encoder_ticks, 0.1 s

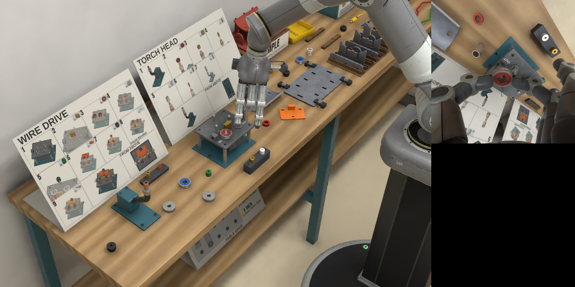R joints 62 31 -27 108 15 47 -157, 138 -547 1016, 8 -11 -99, 78 63 0, 28, tips 0 -28 159, 30 94 176, 0 24 160, -30 103 173. Torso joints 837. Base. Camera 1394 294 2221, -59 -45 -68, -61 79 0
2752,2400,1738,3273,2224,2588,260,28,0,-28,159,30,94,176,0,24,160,-30,103,173,837,0,0,2048

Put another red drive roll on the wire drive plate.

2794,2417,1819,3253,2201,2590,122,13,0,-20,155,30,95,176,0,11,155,-30,109,170,837,0,0,2048
